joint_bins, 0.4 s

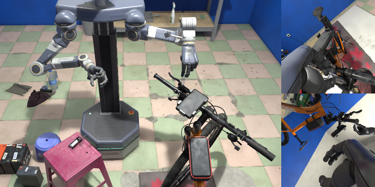R joints 60 43 -131 132 -53 -54 -11, 407 -14 981, 100 -9 1, 9 100 0, 31, tips 15 23 124, 24 70 126, 7 70 125, -10 40 66, -21 39 59. L joints 66 94 -48 73 77 -94 4, 527 438 1145, 0 0 -100, -100 0 0, 9, tips 15 -33 124, 24 -56 126, 6 -58 125, -10 -43 56, -22 -42 51. Torso joints 522. Camera 1557 160 1933, -75 5 -66, 5 100 2

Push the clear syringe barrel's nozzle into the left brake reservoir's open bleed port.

128 128 128 128 128 128 128 84 128 128 128 128 128 128 128 128 128 128 128 128 128 128 128 128 124 127 131 126 130 129 0 128 128 128 128 128 128 128 128 128 128 128 128 128 128 128 128
